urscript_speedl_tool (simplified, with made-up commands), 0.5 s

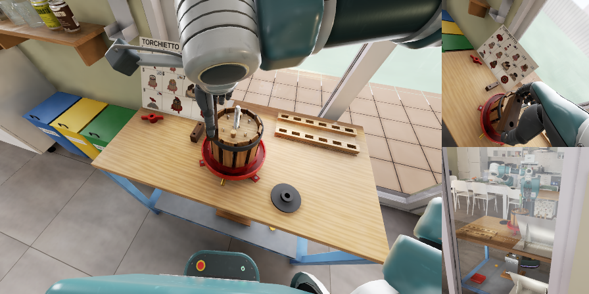R -23 260 272, 0 100 0, -6 0 100, 83, tips 15 0 124, 21 97 125, 4 98 125, -13 90 121, -27 90 109. Base. Camera 573, 0 81 58, 100 0 0

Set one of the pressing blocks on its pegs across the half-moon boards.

speedl(in_tool([-0.024, 0.163, 0.063, 0.00, 0.01, 0.57]), a=5)
rq_move(74)
set_thumb([0.000, 0.000, 0.000])
set_index([0.000, 0.000, 0.000])
set_middle([0.000, 0.000, 0.000])
set_ring([0.000, 0.000, 0.000])
set_little([0.000, 0.000, 0.000])
set_base([0.000, 0.000, 0.000])
